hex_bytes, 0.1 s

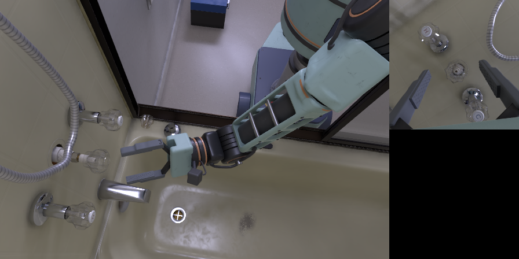R -133 561 163, -95 -16 -27, 5 -92 39, 80. Camera 1373, 0 92 40, 100 0 0

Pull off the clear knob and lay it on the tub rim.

8027FB804800800800000
